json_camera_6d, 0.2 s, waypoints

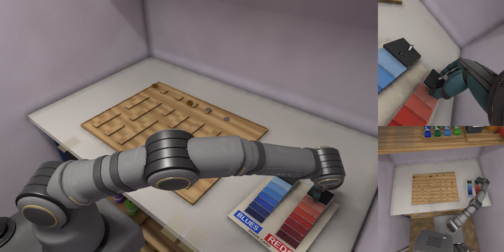R 348 176 735, 5 80 60, 72 -45 53, 24, tips 13 14 105, 13 64 105, 5 37 53. Base. Camera 651, -4 -79 -62
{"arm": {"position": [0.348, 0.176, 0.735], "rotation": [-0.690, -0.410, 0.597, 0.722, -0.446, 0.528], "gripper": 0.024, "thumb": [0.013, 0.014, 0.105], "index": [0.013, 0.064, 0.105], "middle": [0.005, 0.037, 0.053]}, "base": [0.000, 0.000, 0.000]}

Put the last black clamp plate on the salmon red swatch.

{"arm": {"position": [0.348, 0.178, 0.736], "rotation": [-0.690, -0.410, 0.596, 0.722, -0.447, 0.528], "gripper": 0.025, "thumb": [0.013, 0.013, 0.105], "index": [0.013, 0.065, 0.105], "middle": [0.005, 0.038, 0.053]}, "base": [0.000, 0.000, 0.000]}
